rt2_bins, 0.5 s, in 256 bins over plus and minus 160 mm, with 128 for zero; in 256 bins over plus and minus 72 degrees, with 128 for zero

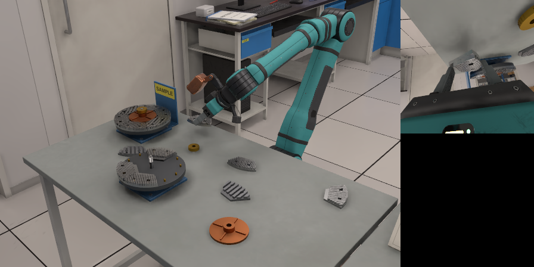R 296 -210 62, 4 -72 -70, 100 5 0, 62. Camera 1467 632 753, -72 -52 -46, -57 82 -4

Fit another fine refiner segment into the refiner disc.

0 193 151 150 128 128 163 136
